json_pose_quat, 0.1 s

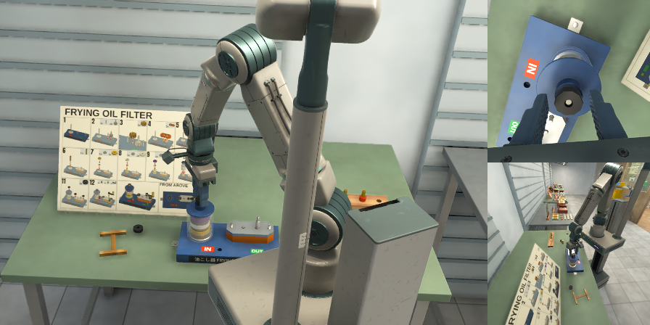R 435 137 161, 0 0 -100, 100 1 0, 43. Base. Camera -713 564 1060, 76 -37 -54, -41 -91 4
{"arm": {"position": [0.435, 0.137, 0.161], "rotation": [0.000, 0.704, 0.711, -0.003], "gripper": 0.043}, "base": [0.000, 0.000, 0.000]}

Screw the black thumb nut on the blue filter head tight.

{"arm": {"position": [0.435, 0.138, 0.161], "rotation": [0.000, 0.704, 0.710, -0.003], "gripper": 0.020}}
